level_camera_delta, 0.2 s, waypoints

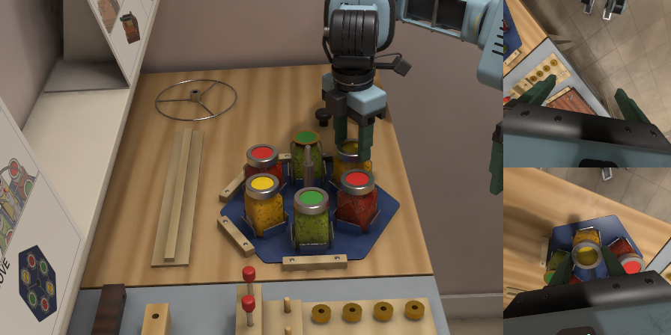R 124 708 1071, 0 100 0, 52 0 -85, 53. L 303 553 694, 0 100 0, 67 0 -74, 110. Base. Camera 805, -4 57 82, 100 6 0

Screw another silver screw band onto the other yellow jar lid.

R500502500500558500491 L500500500 B500500500
